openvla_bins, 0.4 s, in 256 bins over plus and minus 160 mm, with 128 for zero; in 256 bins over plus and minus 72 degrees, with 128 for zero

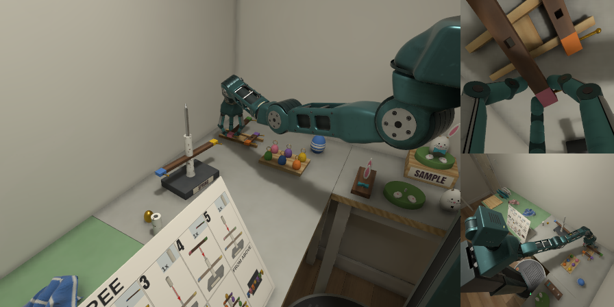R 3 -92 1198, -2 80 59, -1 59 -80, 27, tips 0 -23 150, 20 12 155, -18 10 153. Base. Camera 617, 1 -85 -53

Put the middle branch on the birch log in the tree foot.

128 103 113 128 128 128 21 128 128 128 128 128 128 128 128 128 128 128 128
